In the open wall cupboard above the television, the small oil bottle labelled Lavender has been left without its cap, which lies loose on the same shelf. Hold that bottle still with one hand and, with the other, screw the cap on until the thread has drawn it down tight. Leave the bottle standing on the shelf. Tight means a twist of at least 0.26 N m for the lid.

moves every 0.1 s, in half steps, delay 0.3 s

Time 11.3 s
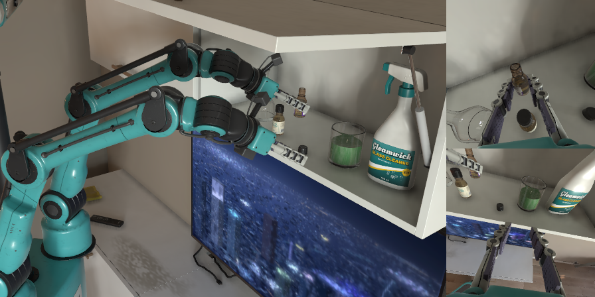C525 R542624508569553550559500419044e400625493 L554617575580549535540500409030e409624579

L442502380500516500500
L412508391498522500500
L393512405498524500500
L384518416500526502500
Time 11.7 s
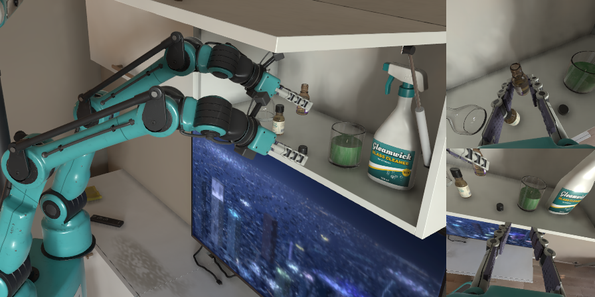C525 R542624508569553550559500419044e400625493 L553612561580548534539501408030e414627573

R499496506 L384530424500528502500
R500498518 L392552436500532502500
R500500535 L399576450500534502500
R496498561 L408598471500534502500
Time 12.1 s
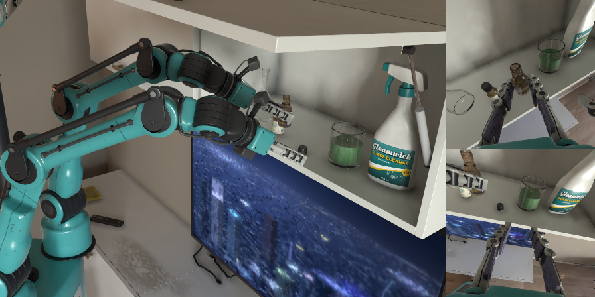C525 R542624508569553550559500419044e400625493 L538614544585548524527501404030e398621576

R494498579500500500500 L417612487500534502500
R494498589 L428622500500532502500
R496500587 L437628508499532504500
R499500576 L442630511499530504500
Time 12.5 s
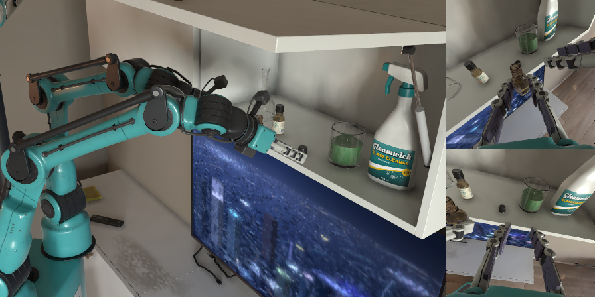C525 R542624512569553550559500419044e399625494 L521625534588548509509501400030e379619587

R499500559 L444630512500530502500
R496498536 L446624512500528502500
L450614511500526502500
R495496505 L457594509500522502500
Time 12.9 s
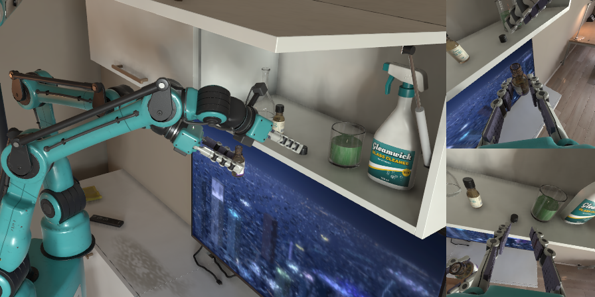C525 R542625526569553550559500419044e398624497 L511646534587548493491501400030e365621596

L468572507500518502500
L478544505
hold
hold
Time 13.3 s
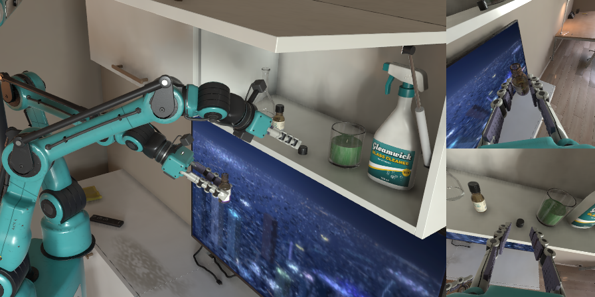C525 R542625531569553550559500419044e398624499 L503666536585548479476500403030e355623600

hold
hold
hold
hold
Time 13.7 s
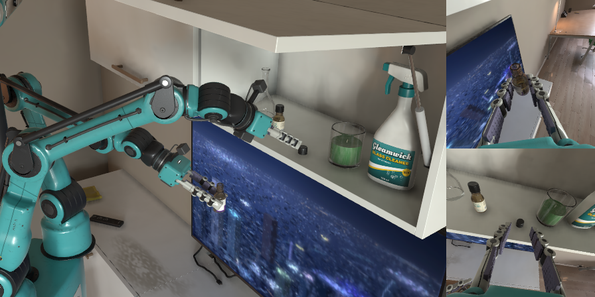C525 R542625531568553550559500419044e398624499 L501672537584549475471500404030e353624600

R510504510
R524512520
R536520529
R542524532
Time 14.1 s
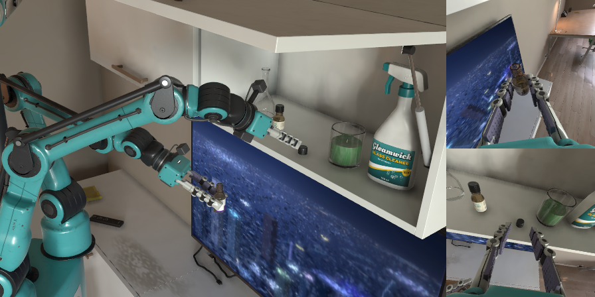C525 R542625531568553550559500419044e398624499 L501672537584549475472500404030e353624600

R536524529
R529522525
R518518519
R511516513
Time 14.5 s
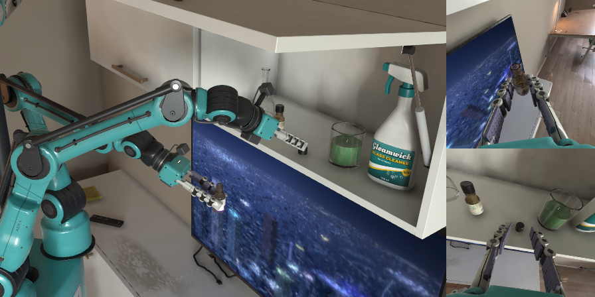C525 R547628534568553550559500419044e403626500 L501672537584549475472500404030e353624600

hold
R501504502
hold
R498498500500500500460
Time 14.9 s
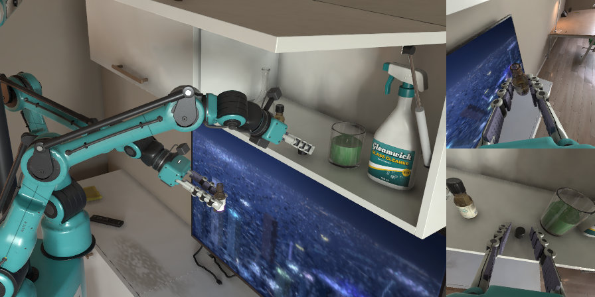C525 R552632538568553550559500419044e406628501 L501672537584549475472500404030e353624600

R496496499500500500460
R496496499500500500460
R496496499500500500460
hold
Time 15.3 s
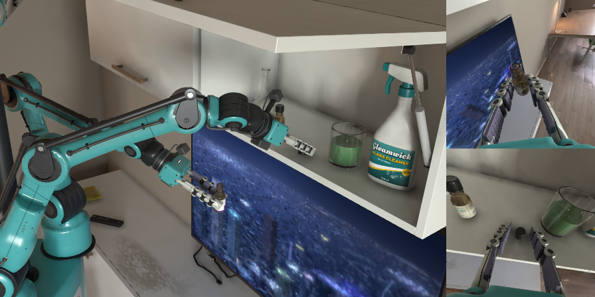C525 R552633538568553550559500419044e407628501 L501672537584549475472500404030e353624600

hold
hold
hold
hold
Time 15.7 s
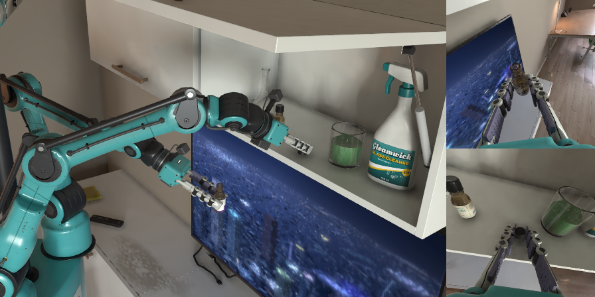C525 R552633538568553550559500419022e407628501 L501672537584549475472500404030e353624600

hold
R496496499
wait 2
R489478495500498500500
R479464491500494500500
R465462490500484500500
R451470491500472498500
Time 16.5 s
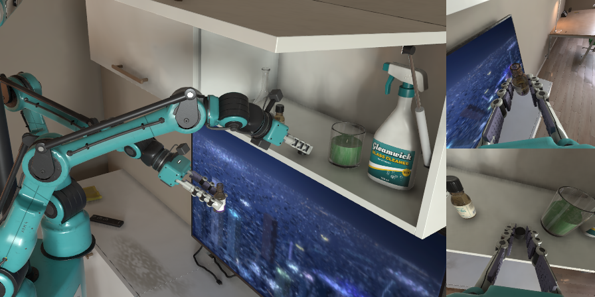C525 R552633538568553550559500419022e407628501 L501672537584549475472500404030e353624600

R440480494500462498500
R433486495500454498500
R431490496502450500500
R429494496502450500500
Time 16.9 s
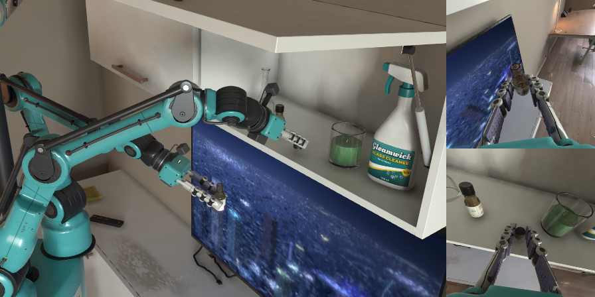C525 R548628537565553555565500424022e407628500 L501672537584549475471500404030e353624600

R429498496500448500500 L498498500
R427502496500448500500
R427506496500448500500
R427514497500450500500
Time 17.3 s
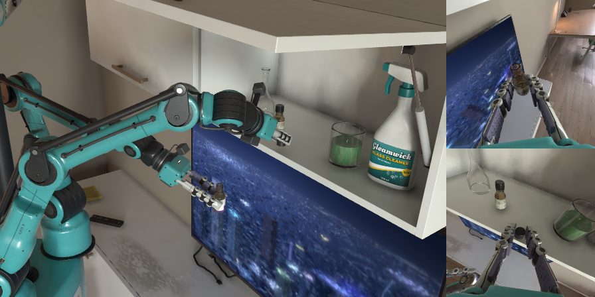C525 R537627536549553570582500443022e407628497 L501672537584549475471500404030e353624600

R429522496500450500500
R427530496500450502500
R427538496500448502500
R427546496500448502500
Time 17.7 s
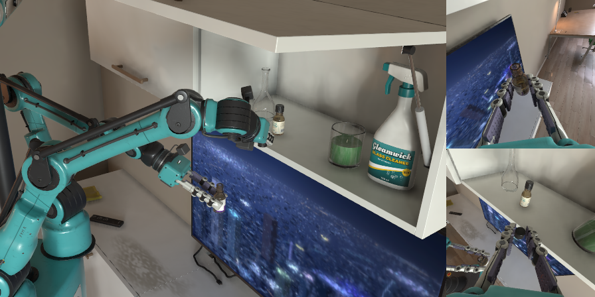C525 R526628536527553581595499468022e410630494 L501672537584549475471500404030e353624600

R430552494498450500500
R433554495498452500500
R440554494498456500500
R448554496500462502500
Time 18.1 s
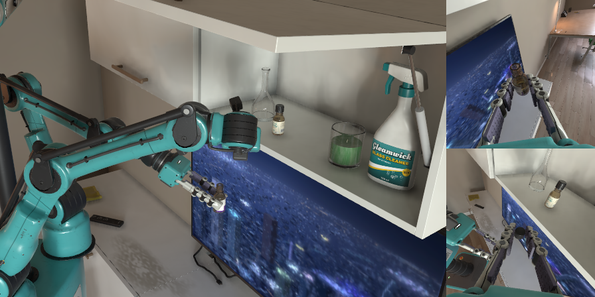C525 R515634535504552585600500496022e411631493 L501672537584549475472500404030e353624600

R462550497500472502500
R476546499
R486530499498492500500
R492516500
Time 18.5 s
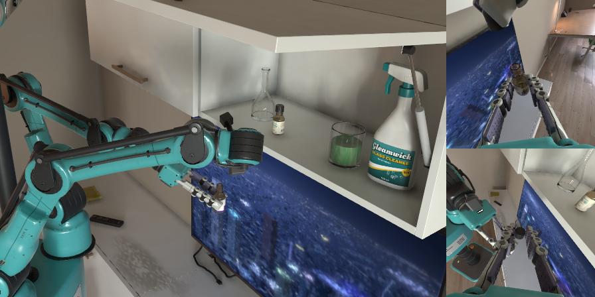C525 R505643534483552584598499520022e412631493 L501672537584549475472500404030e353624600

hold
hold
hold
hold
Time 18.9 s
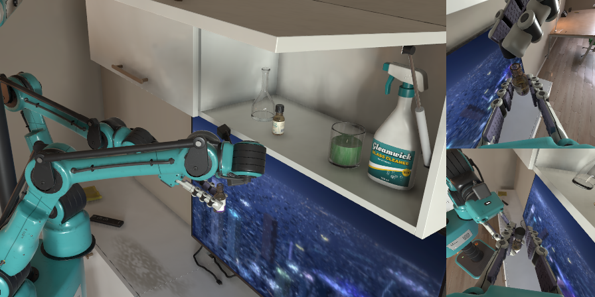C525 R502649534477552582596500527022e411631493 L501672537584549475472500404030e353624600

hold
hold
R498500501
R500504502
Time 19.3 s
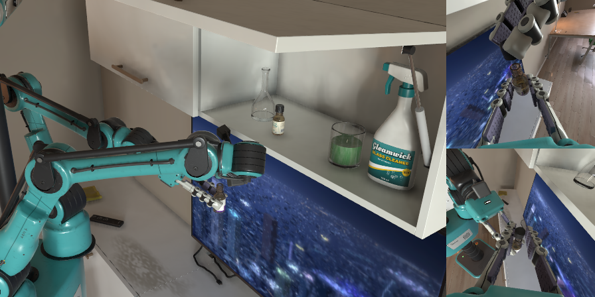C525 R502649534477553582596500527022e411631494 L501672537584549475472500404030e353624600

R501508502
R501510502
R500510502
R498510501
R498510501
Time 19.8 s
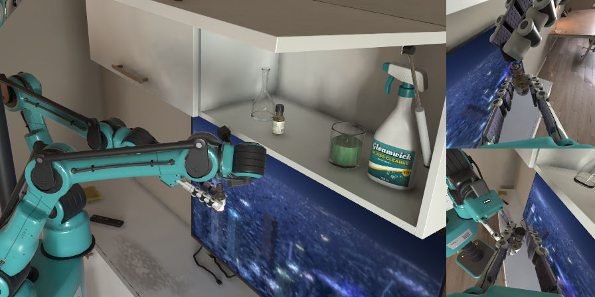C525 R502650534477553582596500527022e412631494 L501672537584549475472500404030e353624600

R496510501
R498510500
R498510500
R498510500
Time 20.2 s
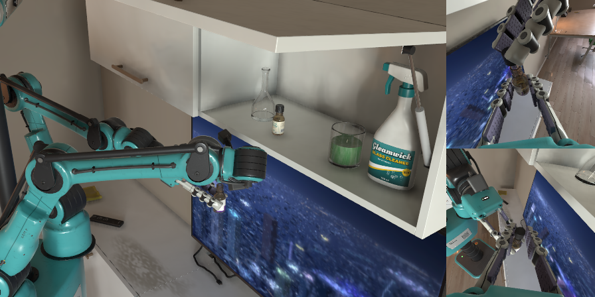C525 R503653534477553582596500527022e412631494 L501672537584549475472500404030e353624600

R496510499
R496510501
R496510501
R498510501
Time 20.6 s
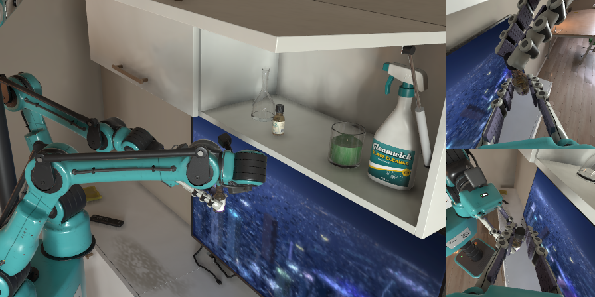C525 R503655534477553582596500527022e411631494 L501672537584549475472500404030e353624600

R498510500
hold
hold
hold
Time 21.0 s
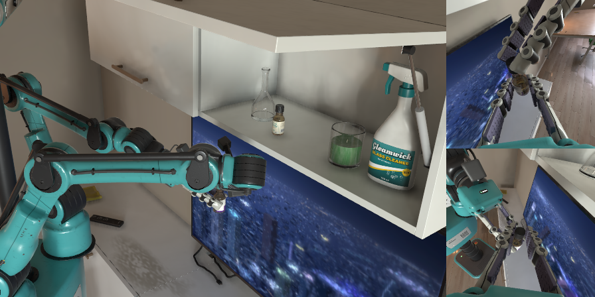C525 R503657534477553582596500527022e411630494 L501672537584549475472500404030e353624600

hold
R496496501500500500512
hold
hold
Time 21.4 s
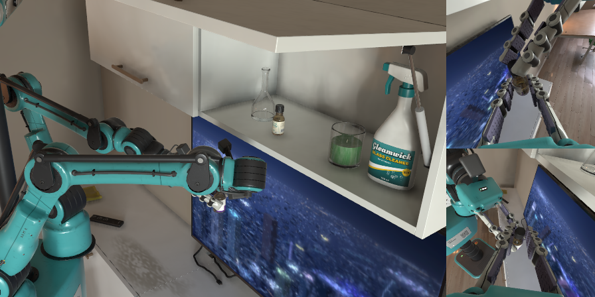C525 R503658534477553582596500527022e411630494 L501672537584549475472500404030e353624600

hold
R498498500497500497500
R498496501485500494500
R497496503469500491500
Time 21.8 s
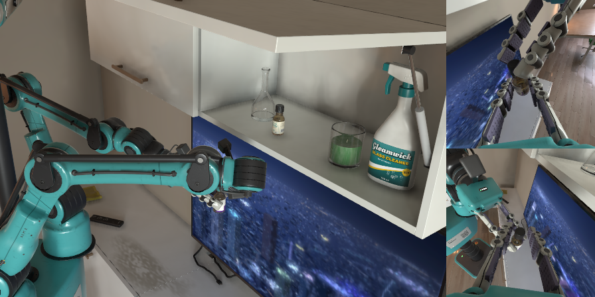C525 R503658534477553582596500527035e411630494 L501672537584549475472500404030e353624600

R495494503458500488500
R495494505454500487500
R495494505452500485500
R495496503452500485500
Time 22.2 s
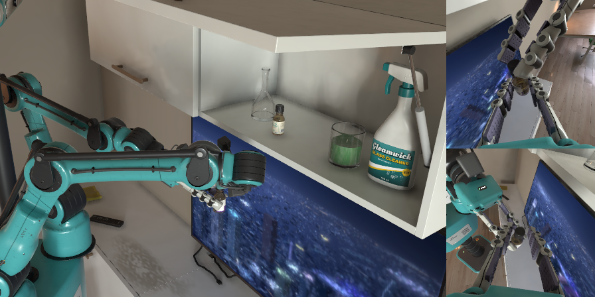C525 R503658534478559578596500528035e411630495 L501672537584549475472500404030e353624600

R495496503452500485500
R495496503452500487500
R495496503452500487500
R495496503450500484500
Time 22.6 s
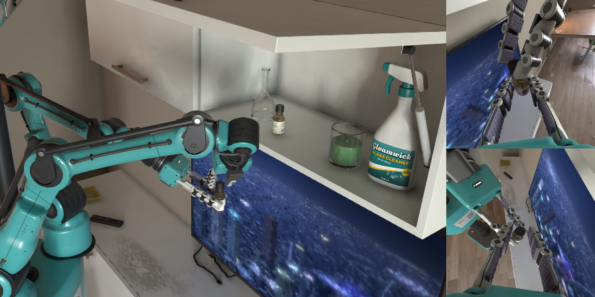C525 R503658535483579559596500528035e409629498 L501672537584549475472500404030e353624600

R497496503450500484500
R497496503452500485500
R496498501452500485500
R496498501454492485500
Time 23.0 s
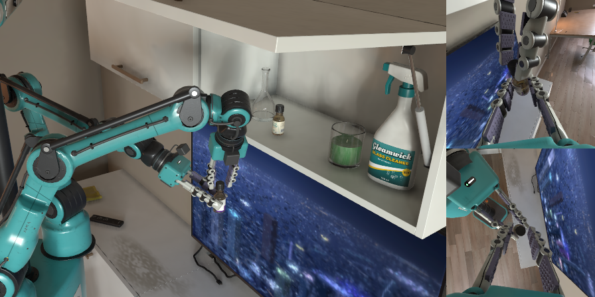C525 R502658535490593535596500528035e408629503 L501672537584549475472500404030e353624600

R496498501468454487500
R496496501484410490500
R496496499493376494500
R497496497499360498500
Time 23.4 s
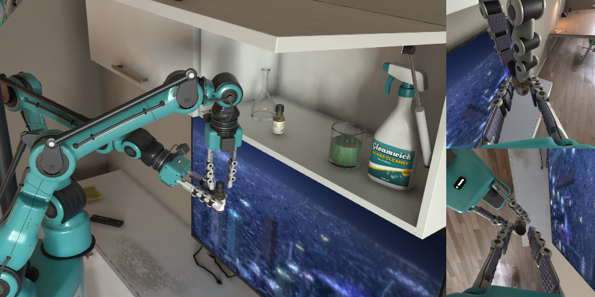C525 R502658536498600508596500529035e407629508 L501672537584549475472500404030e353624600

R497498497500356500500
R496498499500354500500
R498498500500354500500
R498496500500354500500
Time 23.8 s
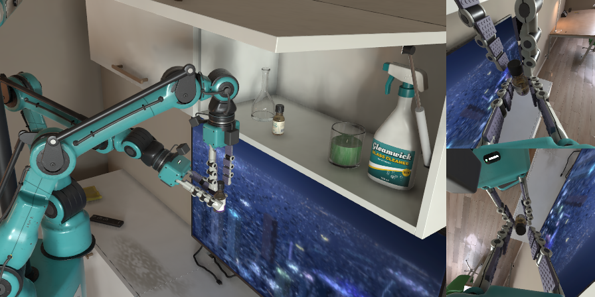C525 R502658536500600500564500577035e406628509 L501672537584549475472500404030e353624600

R496496499500354500500
R496496499500354500500
R496498499500352498500
R496498499500352498500
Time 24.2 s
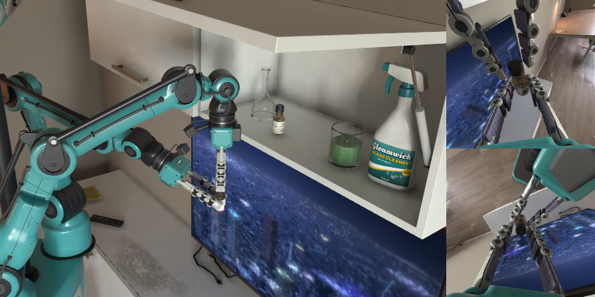C525 R502658536500600500486500599035e407629509 L501672537584549475472500404030e353624600

R496496499500354498500
R496496499500354500500
R496496499500354500500
R498498500500360500500
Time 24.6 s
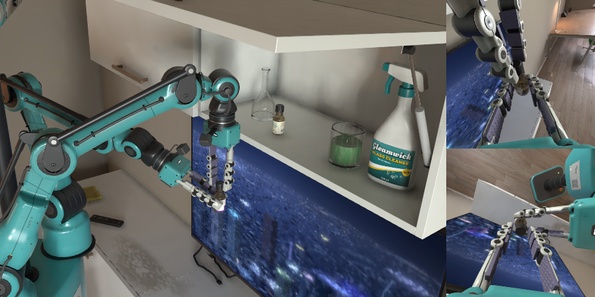C525 R502658536500600500417500556035e406629509 L501672537584549475472500404030e353624600

R498498500500400498500
R497496497500444498500
R497496497
R497496497500494500465
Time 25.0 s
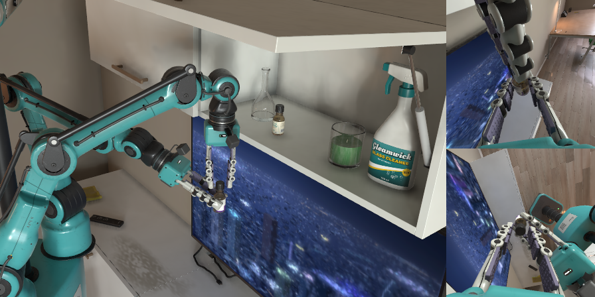C525 R502658536500600500403500477035e407629509 L501672537584549475472500404030e353624600

hold
hold
R496498499500500500500
R496498499500502500500
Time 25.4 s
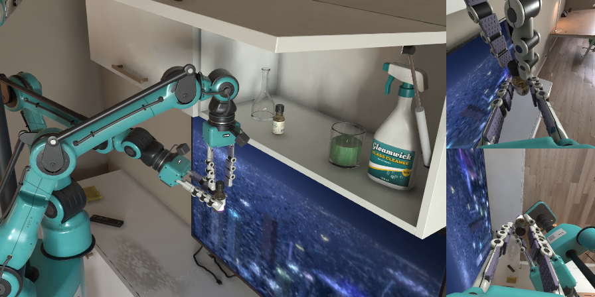C525 R502658536500600500411500454034e406629509 L501672537584549475472500404030e353624600

R496498499500516500500 L496496499500500498500
R496500499500536500500
R496500499500572500500
R496500499500606500500
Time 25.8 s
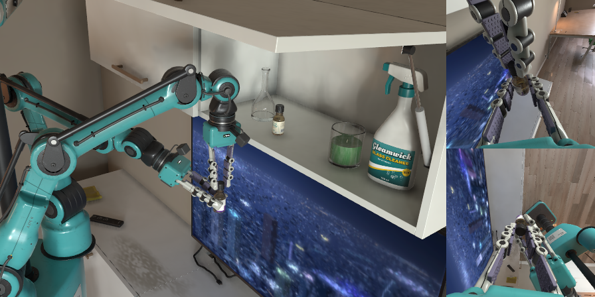C525 R502658536500600500411500455022e406629509 L501672537584549475472500404030e353624600

R496498499500630500500
R498498500500642500500
R498498500500644500500
R498498500500646500500
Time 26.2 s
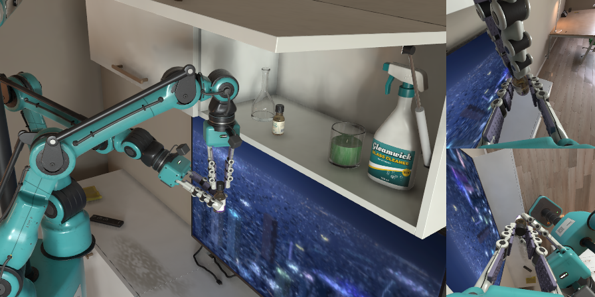C525 R502658536500600500401500487022e406628509 L501672537584549475471500404030e353624600

R498498500502646500500
R498498500502646500500
R498498500502646500500
R498498500500646500500
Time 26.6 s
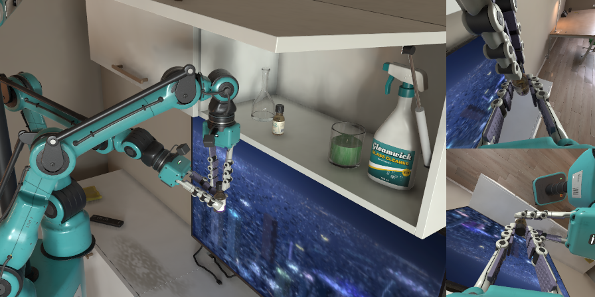C525 R502658536500600500422500562022e406628509 L501672537584549475472500404030e353624600

R498498500500646500500
R499498498500646500500
R499498498500648498500
R499496498500648498500
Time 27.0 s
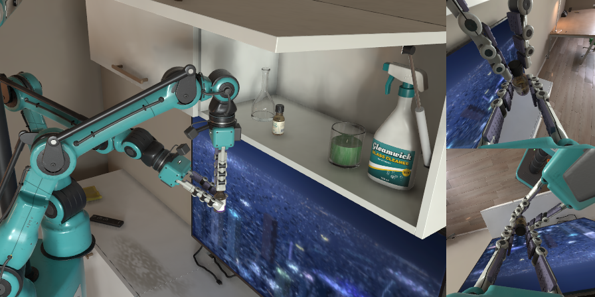C525 R502658536500600500493500600022e406629509 L501672537584549475471501404030e353624600

R499496498500648498500
R499496498500646500500
R499498498500646500500
R499498498500646500500
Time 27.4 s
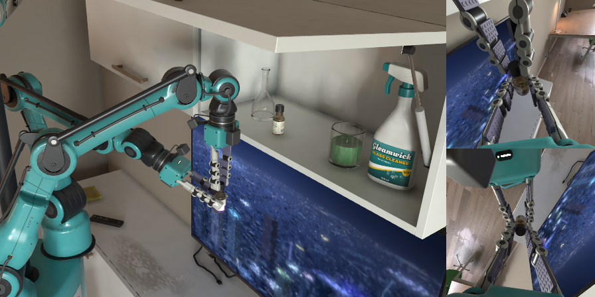C525 R502658536499600500569500572022e406629509 L501672537584548475471501404030e353624600

R497496497498646500500
R497496497498644500500
R497496497498628500500
R497496497498608500500
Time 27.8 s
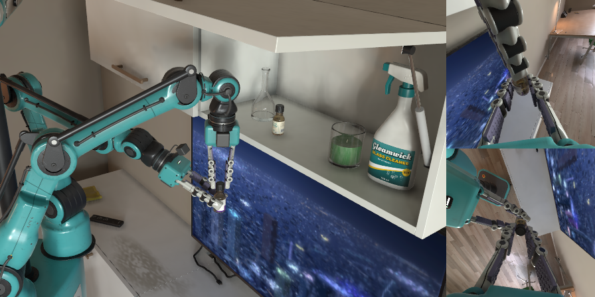C525 R502658536499600501600501498022e407629509 L501672537584548475471501404030e353624600

R497496497498584500500
R497496497498564500500
R497496497498542500500
hold
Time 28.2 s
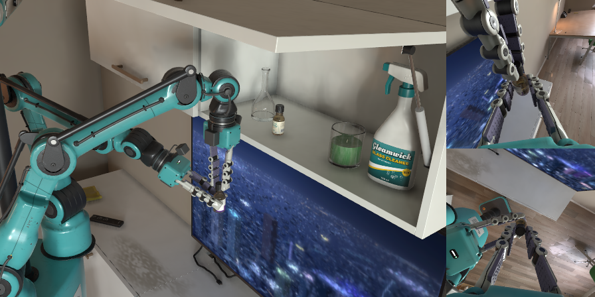C525 R502658536500600501572501431022e406629509 L501672537584548475471500404030e353624600

hold
hold
hold
R496496499500502500540
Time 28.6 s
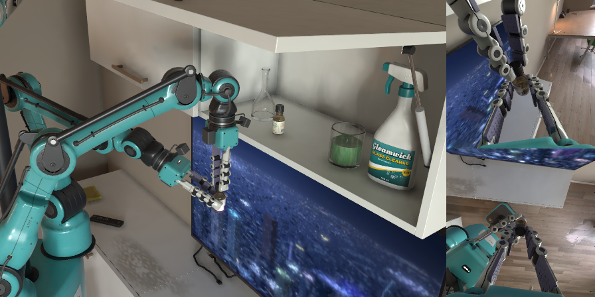C525 R502658536500600500551500414022e406628509 L501672537584548474470500405030e353624600

R496496499500502500540
R496496499500502500540
R498496500500502500540
R498496500500502500518
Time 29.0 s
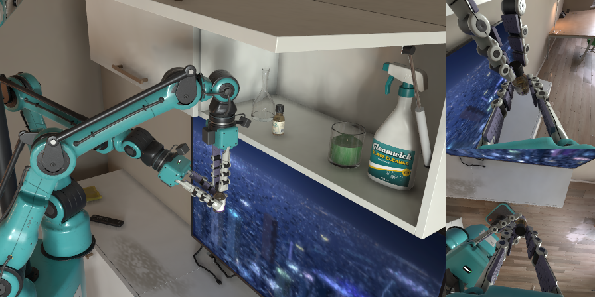C525 R502658536500600500550500413023e406629509 L501672537584548474470500405030e353624600

hold
R497494497
R494482490
R493470476
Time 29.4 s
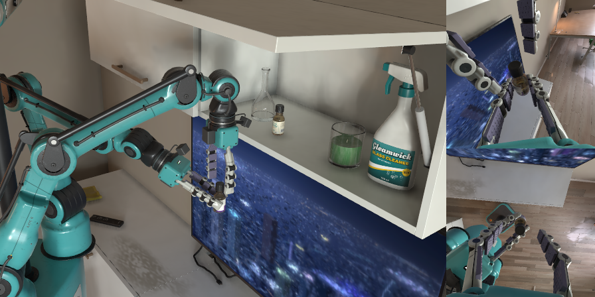C525 R502658536500600500549500413080e407629509 L501672537584548475472500404030e353624600

R488470444
R485480412 L499494498
R480490382 L503476495500496500500
R478496366 L510454492500490500500
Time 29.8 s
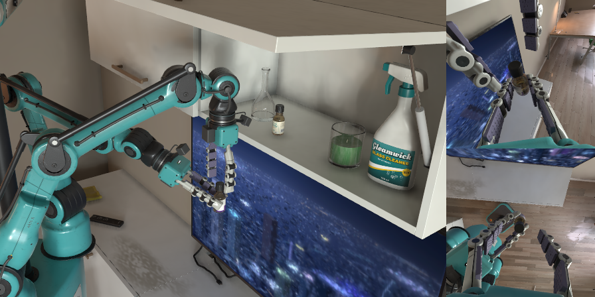C525 R502656535500600500549500413080e407629509 L501672537584548475472500404030e353624600

R477496357 L521426488500484500500
R478498355 L530402486500480500500
R477498357 L538382486500476498500
R479498362 L540370485500472498500
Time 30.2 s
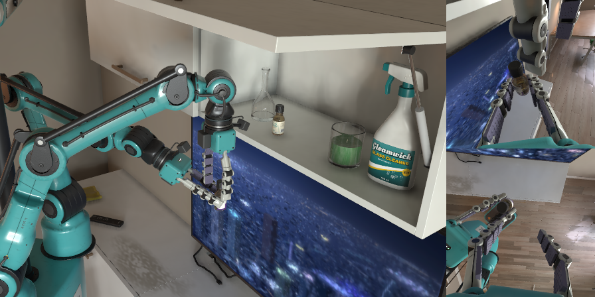C525 R500654518500600501549501413080e402626504 L502669537584549477473500404030e354624600

R479498376498500500500 L542364487500470498500
R482498399 L546362488500470498500
R486498435 L551364493501470496500
L557368501501468496500
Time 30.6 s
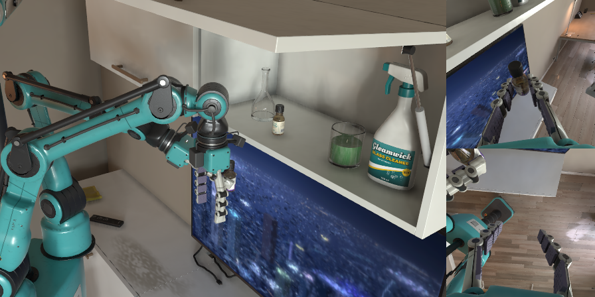C525 R497654495500600501549501413080e397624498 L508652535586550488486500401030e361622598

R496496491 L568378516499468496500
L582388529499468496500
L594414548501468496500
L604438565500470498500
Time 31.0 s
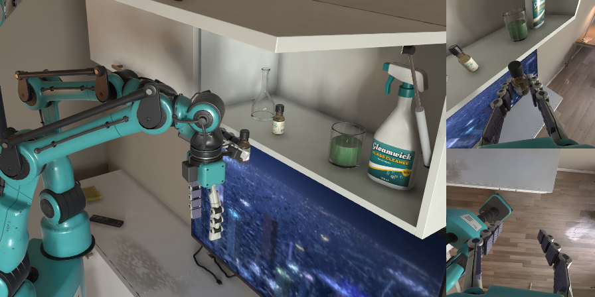C525 R495654482500600501549501413080e395623495 L516630533587550503503501400030e374619591

L609460579500470498500
L611474589500472498500
L605480596501474496500
L595484604501478496500
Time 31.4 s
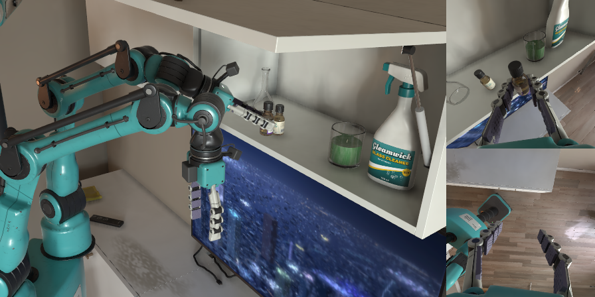C525 R495654481500600500549500413080e395623495 L531615539585549518521501402030e392620579

L570488615500482498500
L544494623500488498500
L517496615
L498498596500496498500
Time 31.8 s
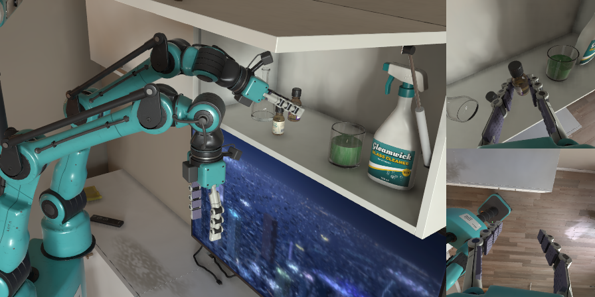C525 R495654481500600500549500413080e395623495 L549612553582549531535500406030e411626572

L490510559
L493526529
L498544508
L498554501
